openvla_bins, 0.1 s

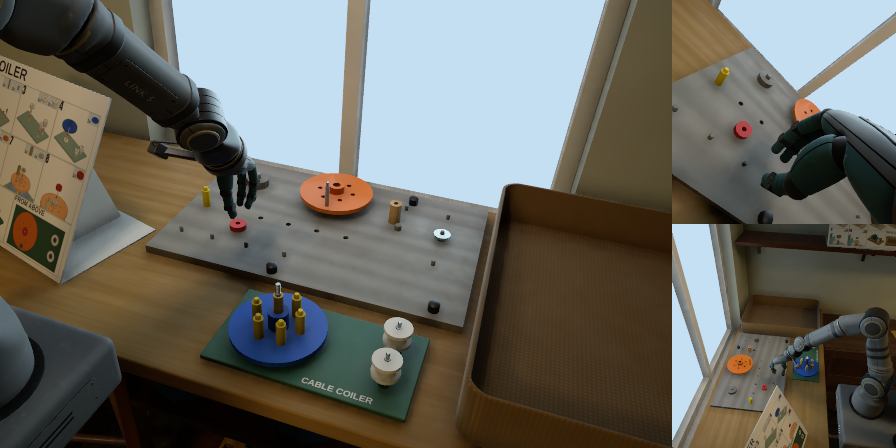R -154 -28 916, -6 83 55, 39 -49 78, 22, tips 12 22 105, 20 57 105, 5 56 105. Base. Camera 613, 4 -82 -56

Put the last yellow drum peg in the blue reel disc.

118 120 143 128 127 126 68 128 128 128 128 128 128 128 128 128 128 128 128
